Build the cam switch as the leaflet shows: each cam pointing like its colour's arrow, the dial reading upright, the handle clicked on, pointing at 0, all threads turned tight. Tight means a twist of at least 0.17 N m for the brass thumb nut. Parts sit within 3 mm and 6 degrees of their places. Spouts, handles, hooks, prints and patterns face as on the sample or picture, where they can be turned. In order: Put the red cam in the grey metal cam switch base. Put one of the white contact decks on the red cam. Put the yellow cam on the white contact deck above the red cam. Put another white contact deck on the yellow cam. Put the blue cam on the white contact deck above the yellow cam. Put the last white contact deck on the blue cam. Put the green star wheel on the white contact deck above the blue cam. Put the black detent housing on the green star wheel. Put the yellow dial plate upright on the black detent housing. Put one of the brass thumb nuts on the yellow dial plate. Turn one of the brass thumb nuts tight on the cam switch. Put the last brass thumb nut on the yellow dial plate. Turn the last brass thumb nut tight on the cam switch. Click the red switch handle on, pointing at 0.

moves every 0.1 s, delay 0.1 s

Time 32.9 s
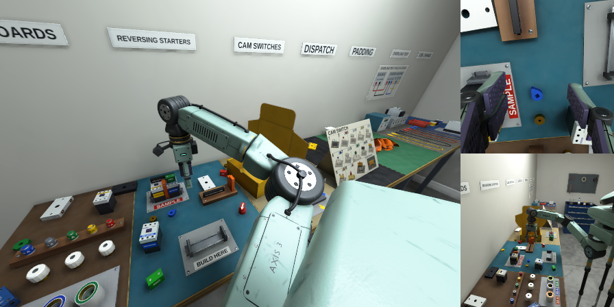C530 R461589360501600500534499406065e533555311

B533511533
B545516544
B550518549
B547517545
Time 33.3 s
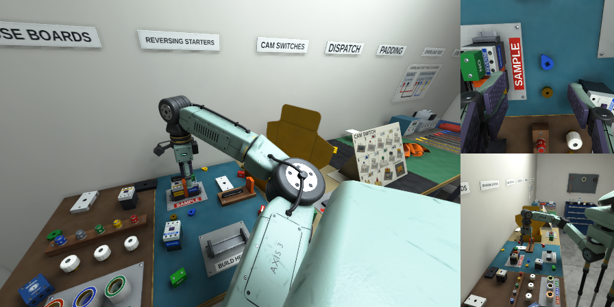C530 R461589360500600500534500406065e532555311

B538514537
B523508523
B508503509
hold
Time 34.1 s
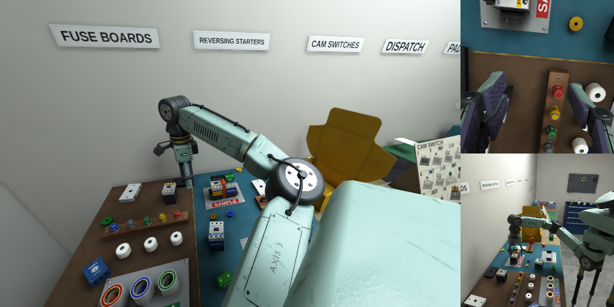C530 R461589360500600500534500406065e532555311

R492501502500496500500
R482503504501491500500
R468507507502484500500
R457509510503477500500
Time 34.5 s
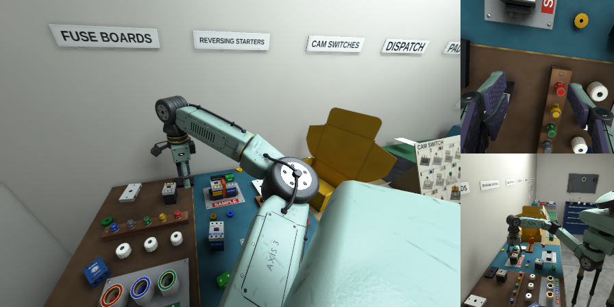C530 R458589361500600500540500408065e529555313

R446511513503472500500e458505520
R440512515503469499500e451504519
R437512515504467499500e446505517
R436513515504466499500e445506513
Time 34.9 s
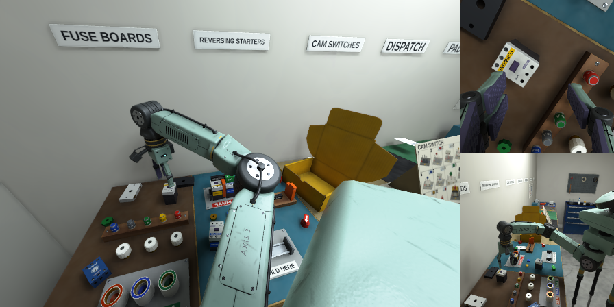C530 R436594366500600504573503431065e511558321

R436513515505466499500e442506510
R436513516505467498500e439506505
R436515516505466498500e435508502
R439519516505468498500e439510497
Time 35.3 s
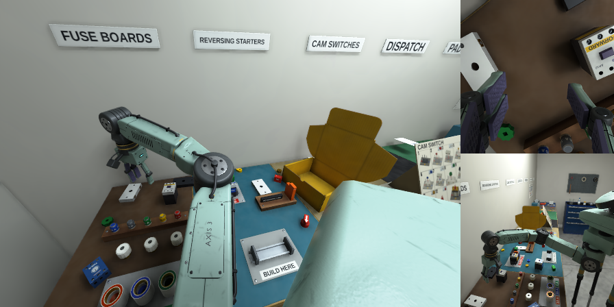C530 R408600372499600509597503475065e486560325

R454528514504476498500e453514496
R470536512503485499500e470518498
R486533509502492500500e488517501
R495524505e499512502
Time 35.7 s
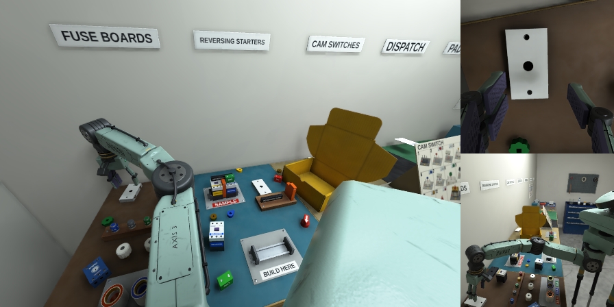C530 R387613378499599512599499512065e464568323

R499512503
hold
hold
hold
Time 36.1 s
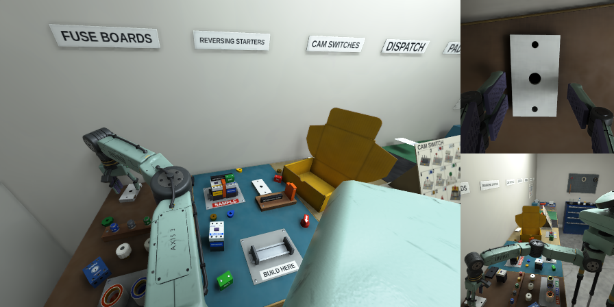C530 R386618379498599513599500513065e464570324

hold
R499504501
R497508503
R497511503
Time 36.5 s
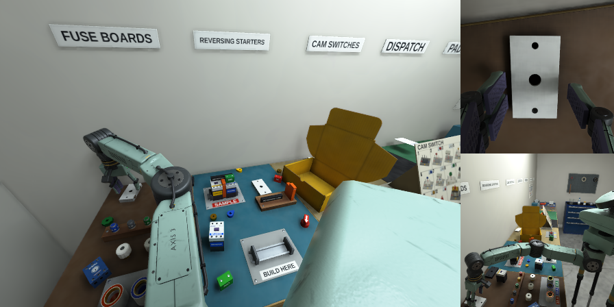C530 R386619379498599513599500513065e464570324

R499511503
R500511502
R500510502
R500506501
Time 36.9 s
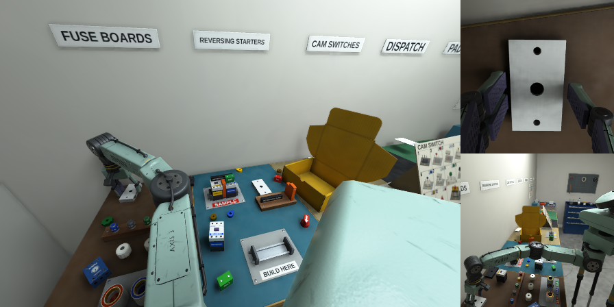C530 R385624380498599513599500513065e462573324

hold
hold
R500499500500500500484
hold
hold
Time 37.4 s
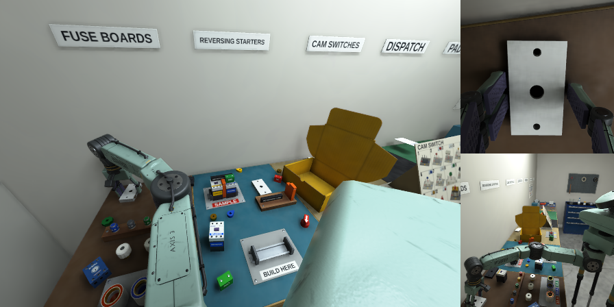C530 R386624380498599513599500513065e462573324

hold
hold
hold
R500500500500500500492
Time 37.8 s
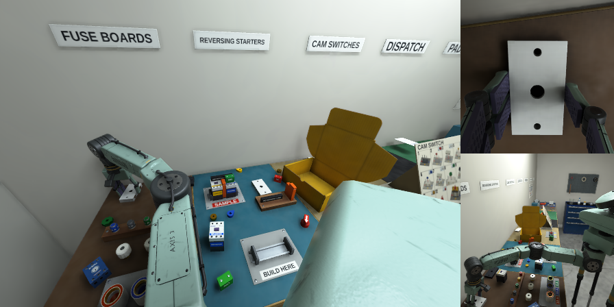C530 R386624380498599513599500513056e462573324

hold
hold
hold
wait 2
R500491499
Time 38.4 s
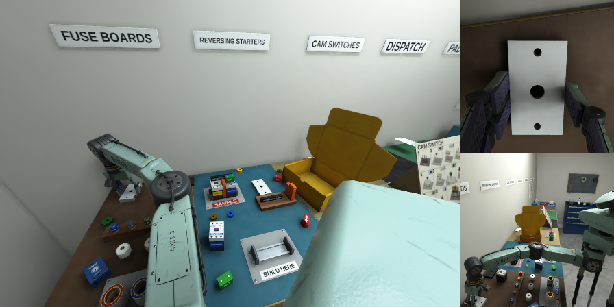C530 R385624380498599513599500513056e462573324

R501479497
R502464493
R505454487500501500500e507474497
R513454474500502500500
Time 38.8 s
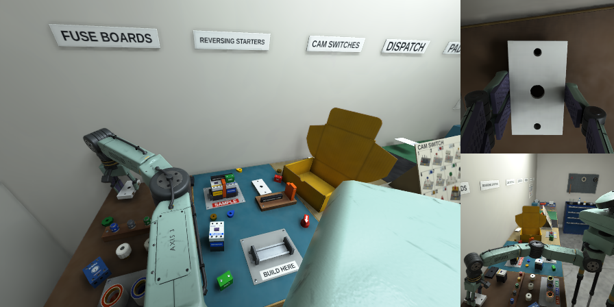C530 R386616379498599513599500513056e463570323

R522462460500503500500
R530476450499504500500e549485504
R533487445499505499500e548490502
R534491443498505499500e546492499
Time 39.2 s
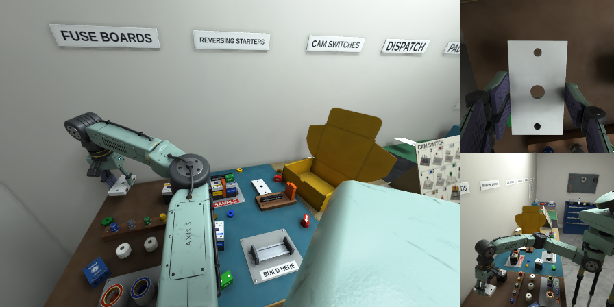C530 R396599360498599515600500508056e484559325

R534491444498505499500e542491496
R535491443498505500500e538493495
R535492442498505500500e536493493
R534492443498506499500e533492492
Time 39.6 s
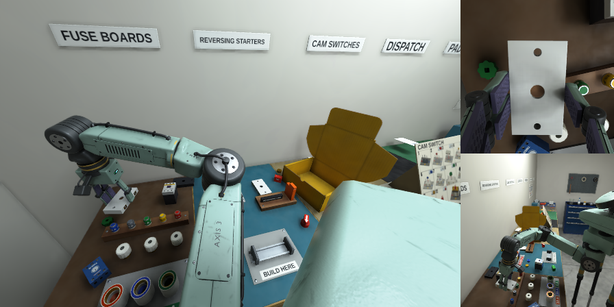C530 R409596339499599515600500502056e497556323

R534491444499506499500e529491491
R534491444499505499500e527491490
R534491443498505500500e526490488
R531492449498504500500
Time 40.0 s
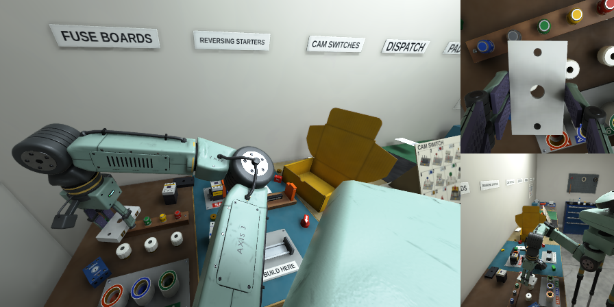C530 R425592315501599515600500494056e511552319

R527493455499504499500
R520495466499503499500
R512496478498502500500
R506498489
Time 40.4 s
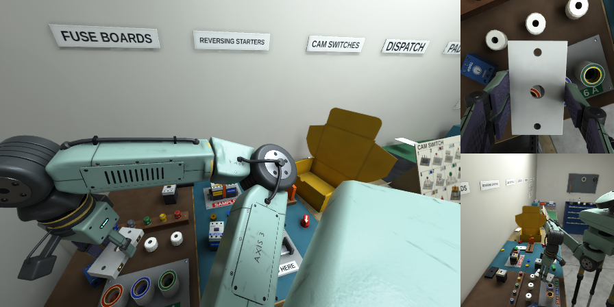C530 R436589296502599515599500489056e519549315

hold
hold
hold
B498498495
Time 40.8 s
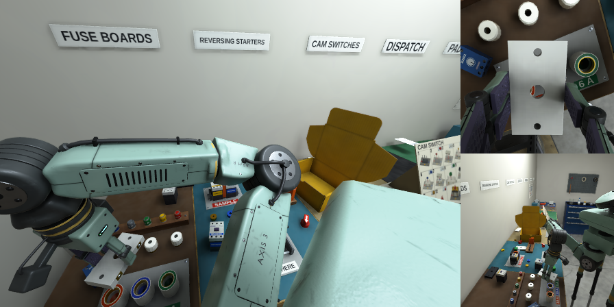C530 R438589294502599513599500488056e520549315

B494491482
B489482464
B486475450
B484472443
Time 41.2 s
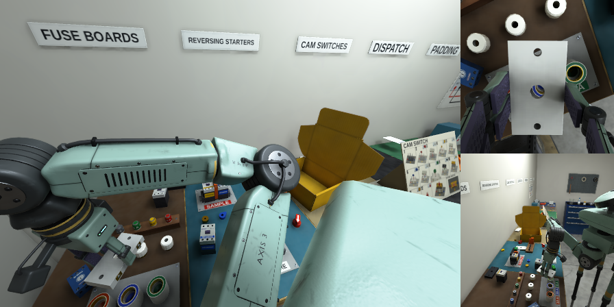C530 R438589294502599513599500488056e524549316

B484473445
B487479456
B492487473
R498500499501500499500 B497494488
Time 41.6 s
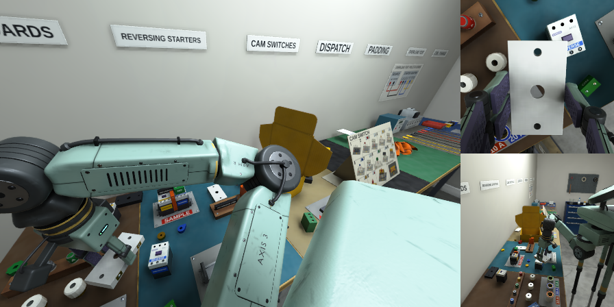C530 R438589294501599512599501488056e520549314

B498493486
B496485470
B492475453
B490470445
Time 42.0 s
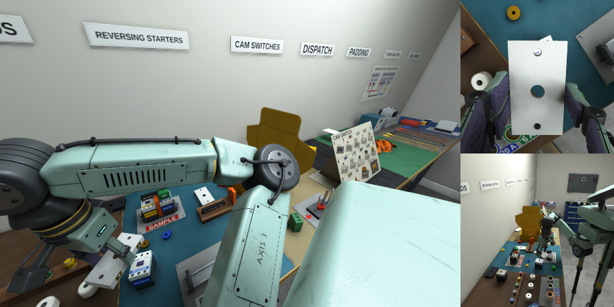C530 R438589294503599514599499488056e521548315

B490470444
B492475452
R499500499 B494482465
B497491483
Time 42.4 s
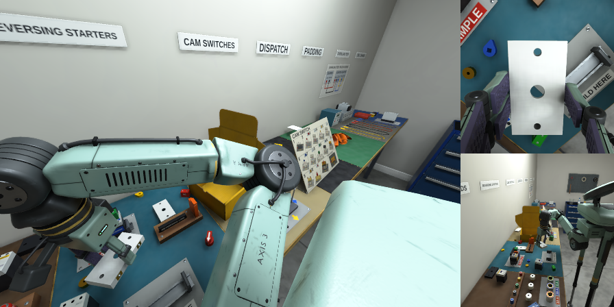C530 R438589294502599513599500488056e520549314

B500494488
B500488478
B499478460
B498471447
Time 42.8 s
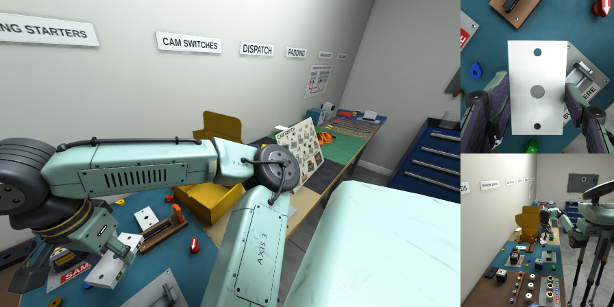C530 R438589294502599514599499488056e521548315

B497468443
B497471449
B498479462
B499489480
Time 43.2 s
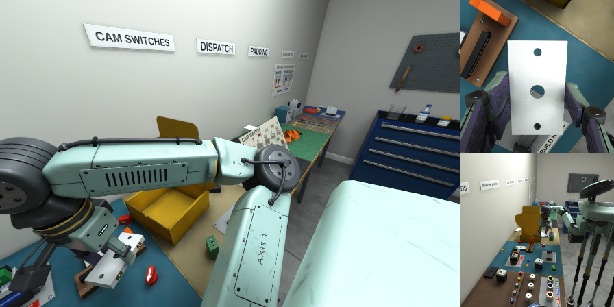C530 R438589294501599513599500487056e522549315

B501494489
B502491482
B503482464
B504474448
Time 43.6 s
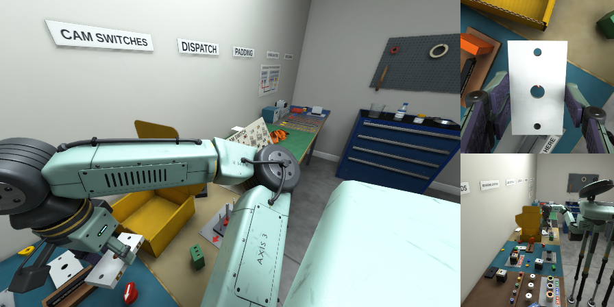C530 R438589294502599514599500488056e520548315

B505470442
B505472445
B504477455
B503484469
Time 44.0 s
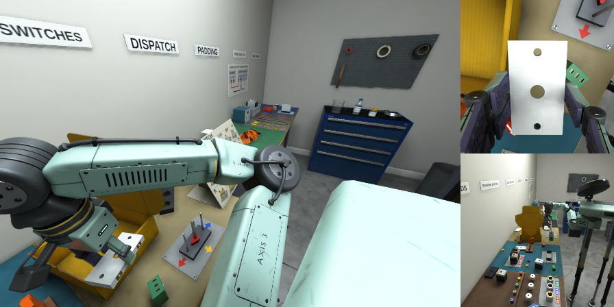C530 R438589294502599513599500488056e520549314

hold
hold
hold
hold
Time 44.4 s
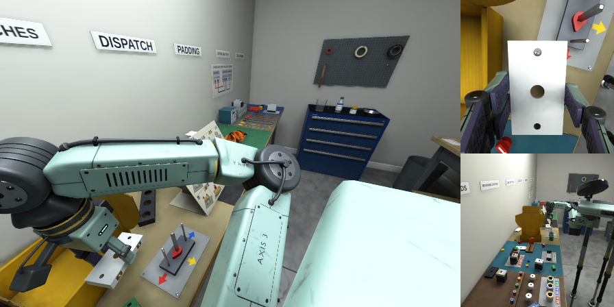C530 R438589294502599513599500488056e520549315

hold
hold
hold
R507495503
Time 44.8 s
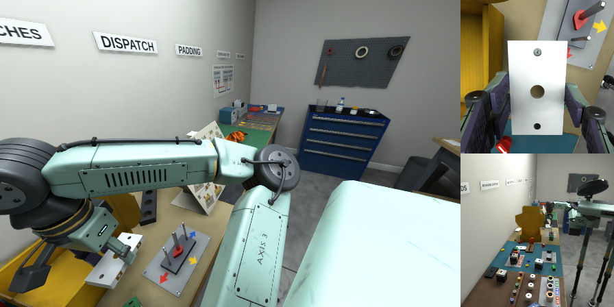C530 R438589294502599513599500488056e520549315

R515490507
R526485513500500499500e528498485
R534484520500501498500e537495477
R539490528500506499500e543495469
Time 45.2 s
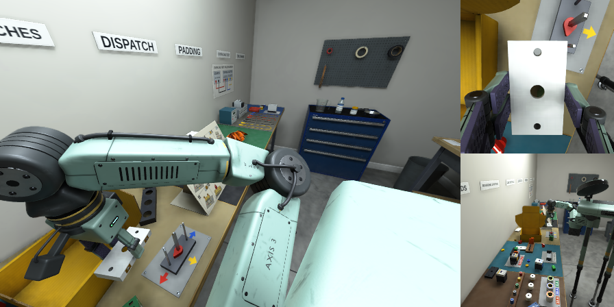C530 R444585297502599513599500488056e527549312

R538500535500512500500e541497468
R527514534501516500500e528502479
R514525526501516500500e514507492
R505526516501511500500
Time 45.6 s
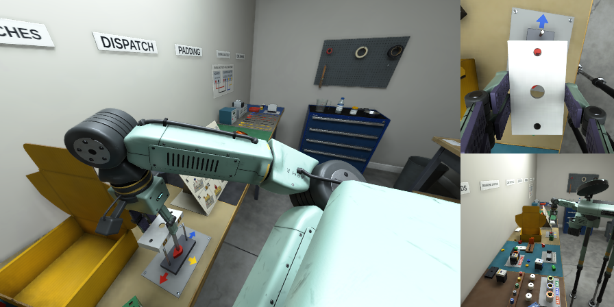C530 R459585310504599512596499473056e543549300

R501520507501505500500
R499510501
R499504500
hold
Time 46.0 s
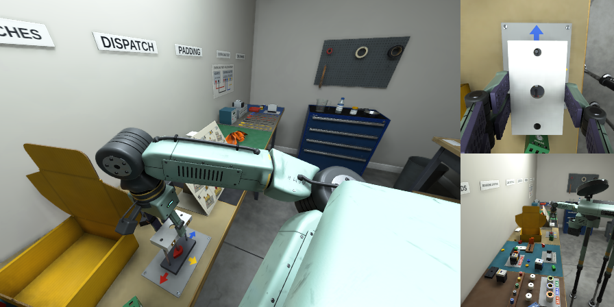C530 R460594315506599513593499463056e545552300

hold
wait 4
R500500499
hold
hold
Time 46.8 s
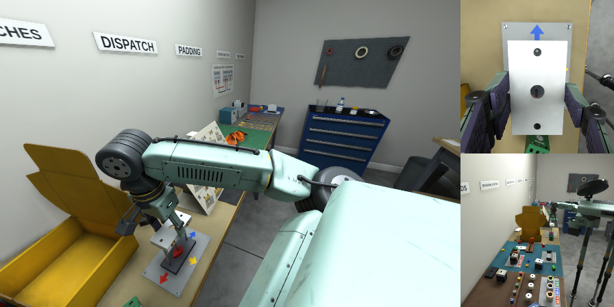C530 R460594315506599513593500463056e545552300

hold
R500504500
R500507500
R500509500
R500509500
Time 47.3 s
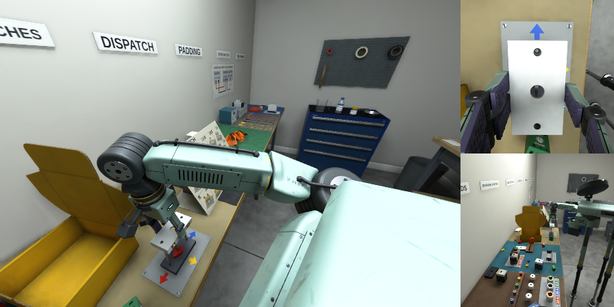C530 R460597315506599513593500463056e545553301

R500509500
R500508500
R500508500500501501500
R500508500
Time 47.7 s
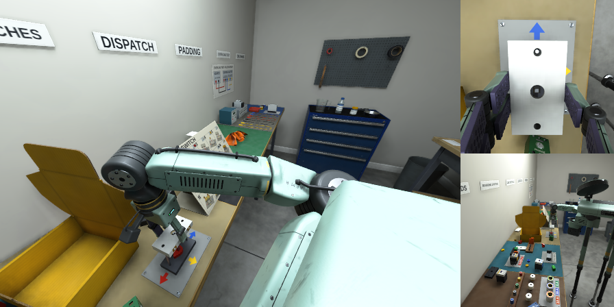C530 R460601315505599513593500462056e546555301

R500505500500500500500
hold
hold
R500507500
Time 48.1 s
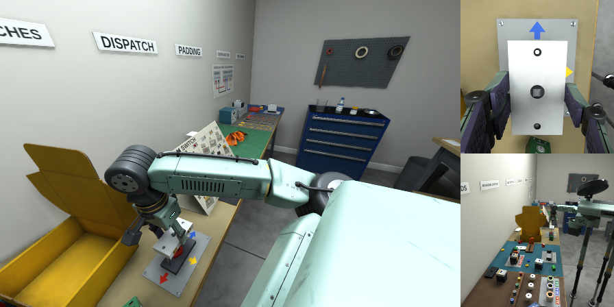C530 R460602315505599513593500462056e546556301

R500516500
R500526500e502509501
R500531500e502512502
R500531500e503512502
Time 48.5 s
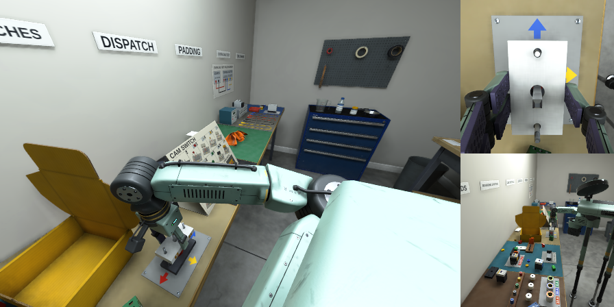C530 R460612315506599513593500462056e547560302

R500524500
R500516500
R500508500
R500503500
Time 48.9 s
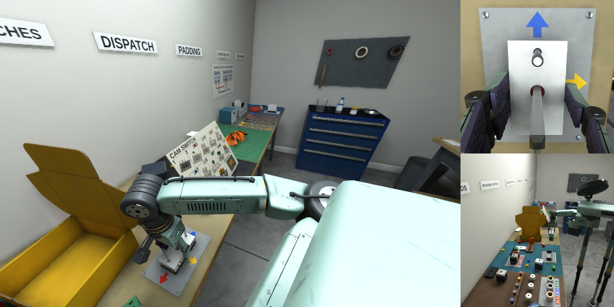C530 R460620315505599513593500462056e547563303

R500501500
hold
hold
R500500500
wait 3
R500500500500500500510
R500500500500500500508
hold
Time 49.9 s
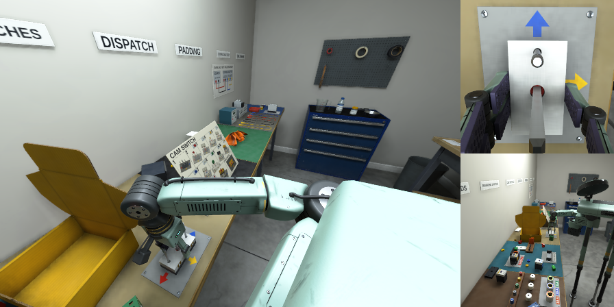C530 R460620315505599513593500462056e547563303

hold
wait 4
R500499500
hold
R500499501
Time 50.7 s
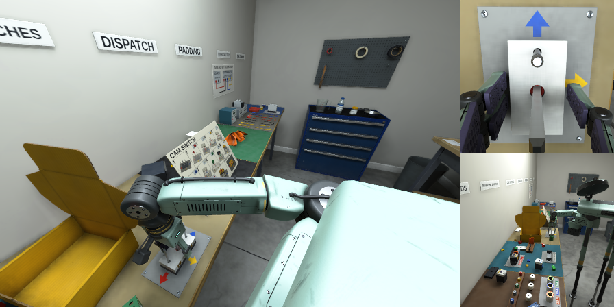C530 R460620315505599513593500462064e547563303

hold
hold
R500491499
R500481499
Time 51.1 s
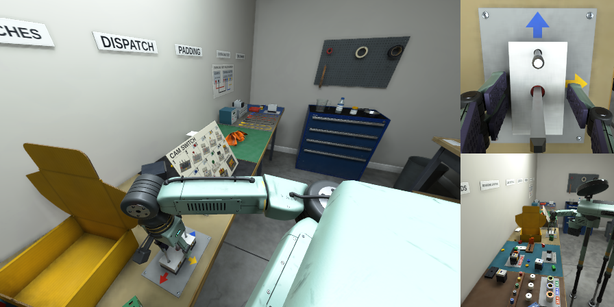C530 R460619315505599513593500462064e547563303

R500468500
R500457500500500500475
R499452499e495476495
R496454497e491474496
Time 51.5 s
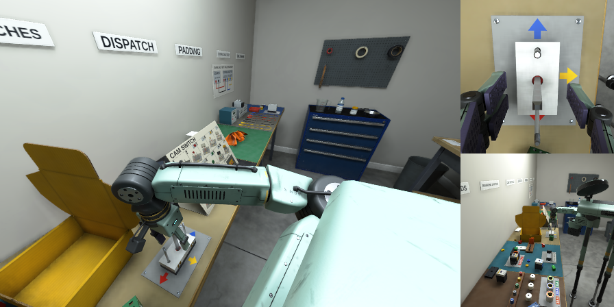C530 R460606315505599513593500462064e546558302

R481467486500500500500
R465484473501500501500
R453498465e455489528
R450507462501500501500e447491530
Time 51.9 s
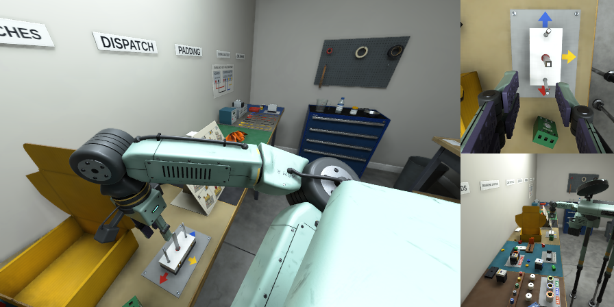C530 R452592308504599514593501462039e538547303

R448510460500500502500e441489526
R448508461500500502500e435492523
R445503463501498502500e429496520
R442497466501496503500e425500515
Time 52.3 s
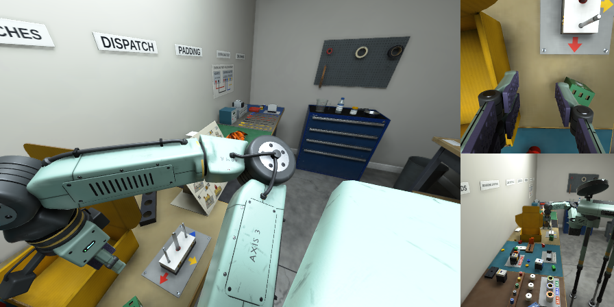C530 R430595292503599515593503462039e512543315

R441488470501494503500e430494505
R443479477502492503500e436496499
R445469485502490503500e441500495
R446462491502488503500e449495490
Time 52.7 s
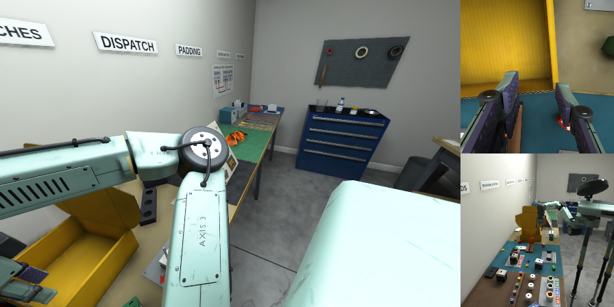C530 R406590279499598517595506470039e482541317

R451457498503486503500e461487484
R452454502504484503500
R448459501505482502500
R443470497506481502500
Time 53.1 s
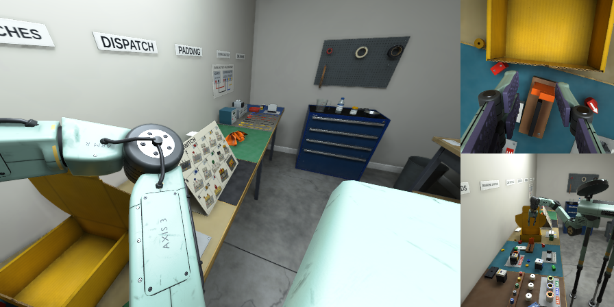C530 R384572276492598520599510491039e462537311

R439487490506480501500
R439505484506480500500e454503474
R444523480506481500500e458509477
R448534477505482500500e461516479
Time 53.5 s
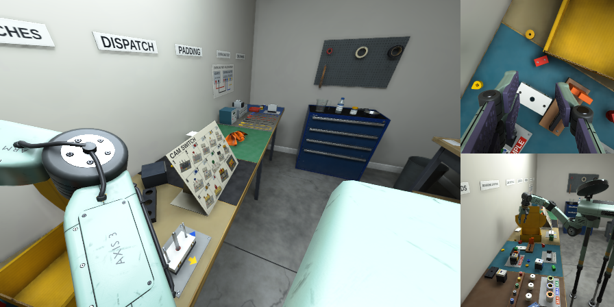C530 R359565271486596524598510519039e442536299

R453542476505484499500e463521480
R457546475504486499500e465523480
R459547475504487499500e467524479
R460547477504487499500e470525478
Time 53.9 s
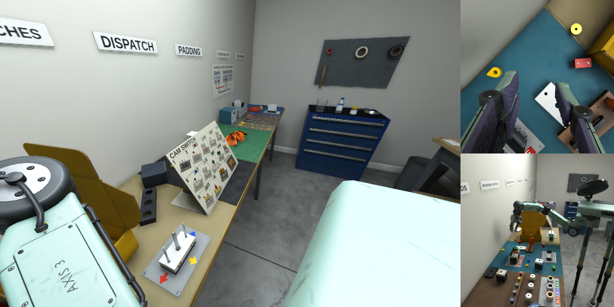C530 R339582260482595526590505542039e425544289

R459550477503487499500e470528476
R462550481503488499500e475528477
R469551490503491500500e480528483
R477548500502494500500e488527492
